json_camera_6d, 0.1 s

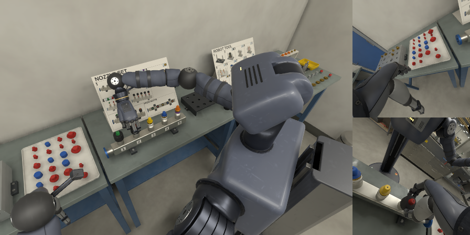R -194 46 861, -1 71 70, 47 63 -62, 34, tips 15 22 124, 24 70 125, 7 70 125, -10 40 64, -21 39 57. L -366 277 561, -1 71 70, 83 40 -40, 96, tips 15 12 123, 21 -106 124, 4 -106 125, -13 -107 122, -28 -104 102. Base. Camera 761, 1 -71 -70
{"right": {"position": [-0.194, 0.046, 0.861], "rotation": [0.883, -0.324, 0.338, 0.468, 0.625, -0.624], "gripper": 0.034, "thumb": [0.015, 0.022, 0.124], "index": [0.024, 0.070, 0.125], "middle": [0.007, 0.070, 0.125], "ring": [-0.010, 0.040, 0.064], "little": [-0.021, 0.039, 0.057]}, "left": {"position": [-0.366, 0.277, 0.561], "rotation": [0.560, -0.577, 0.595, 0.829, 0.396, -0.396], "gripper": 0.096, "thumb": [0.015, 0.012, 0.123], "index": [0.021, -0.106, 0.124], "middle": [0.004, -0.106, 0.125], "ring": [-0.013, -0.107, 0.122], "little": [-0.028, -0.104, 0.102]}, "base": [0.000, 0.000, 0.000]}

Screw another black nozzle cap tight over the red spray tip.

{"right": {"position": [-0.194, 0.046, 0.862], "rotation": [0.998, -0.044, 0.053, 0.069, 0.702, -0.708], "gripper": 0.019, "thumb": [0.017, 0.042, 0.119], "index": [0.023, 0.058, 0.122], "middle": [0.006, 0.061, 0.122], "ring": [-0.010, 0.040, 0.061], "little": [-0.020, 0.039, 0.055]}, "left": {"position": [-0.366, 0.276, 0.561], "rotation": [0.560, -0.577, 0.595, 0.829, 0.397, -0.395], "gripper": 0.096, "thumb": [0.015, 0.012, 0.123], "index": [0.021, -0.106, 0.124], "middle": [0.004, -0.106, 0.125], "ring": [-0.013, -0.107, 0.122], "little": [-0.028, -0.104, 0.102]}, "base": [0.000, 0.000, 0.000]}
